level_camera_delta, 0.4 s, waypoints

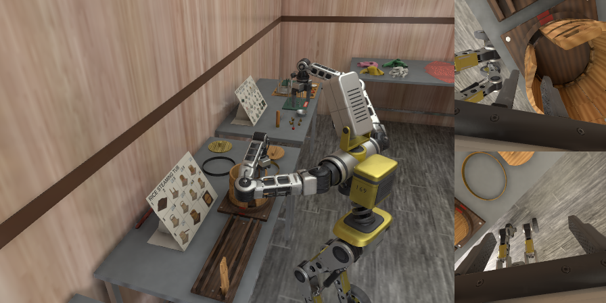R 381 715 1773, 0 100 0, 77 0 64, 110. L 115 923 1354, -1 100 0, -52 -1 85, 34. Base. Camera 1117, -2 50 87, 100 4 0

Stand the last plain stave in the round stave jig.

R500500500 L455480370499479500500
